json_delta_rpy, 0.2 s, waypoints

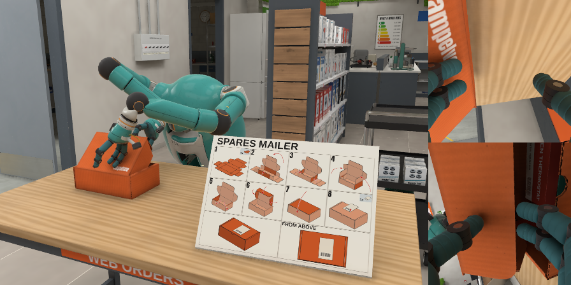R 494 20 145, 94 2 -35, -35 1 -94, 32, tips 0 -24 145, 12 24 146, -12 25 147. L 682 48 128, 23 -47 -85, 97 10 20, 67, tips 0 42 145, 12 -44 147, -12 -41 147. Base. Camera 1609 986 501, -85 -48 -24, -49 87 -1

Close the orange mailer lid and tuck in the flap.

{"right": {"position": {"x": -6.8, "y": 1.9, "z": -20.0}, "rotation": {"roll": -0.2, "pitch": 0.9, "yaw": -0.1}, "thumb": {"thumb_x": 0.0, "thumb_y": 2.1, "thumb_z": -0.1}, "index": {"index_x": 0.0, "index_y": -0.1, "index_z": -0.1}, "middle": {"middle_x": 0.0, "middle_y": 0.1, "middle_z": -0.1}}, "left": {"position": {"x": -35.9, "y": 2.9, "z": 20.0}, "rotation": {"roll": -0.2, "pitch": 0.1, "yaw": 0.0}, "grip": 0.56, "thumb": {"thumb_x": 0.0, "thumb_y": 0.2, "thumb_z": 0.0}, "index": {"index_x": 0.0, "index_y": -5.8, "index_z": -0.2}, "middle": {"middle_x": 0.0, "middle_y": -0.3, "middle_z": 0.0}}, "base": {"forward": 0.0, "left": -0.2, "turn_left": 0.0}}
